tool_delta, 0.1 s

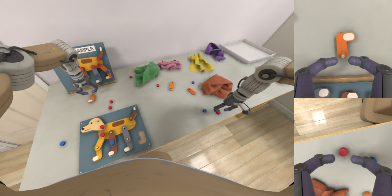R 446 525 288, 0 100 0, -99 0 -12, 30, tips 0 -24 129, 0 23 130. L -382 517 418, -1 100 0, -94 0 -34, 20, tips 0 19 130, 0 -18 130. Base. Head 0 53. Camera 553, 0 81 59, 100 0 0

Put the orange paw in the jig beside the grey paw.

R499501517500500499498t500500500i500499500 L500500512500500500501t500500500i500500500 E501500
